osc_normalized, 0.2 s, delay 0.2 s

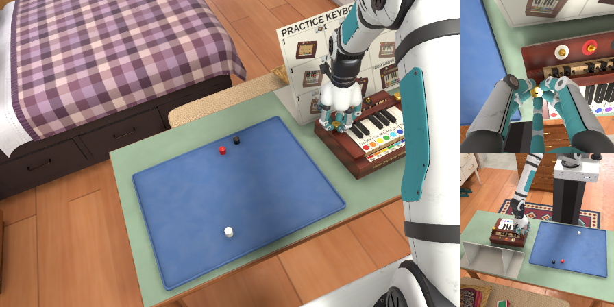R 602 -238 97, 0 0 -100, -86 -50 0, 19, tips 0 -18 146, 17 -2 145, 10 14 146, -9 15 146, -17 -8 146. Base. Camera 46 195 826, 63 -14 -77, -36 -92 -13

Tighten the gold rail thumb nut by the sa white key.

[0.000, 0.000, 0.000, 0.000, 0.000, 0.000, 0.94, 0.000, -0.007, 0.000, 0.000, 0.000, 0.000, 0.000, 0.000, 0.000, 0.000, 0.000, 0.000, 0.008, 0.000, -0.004, 0.000, 0.000, 0.000]
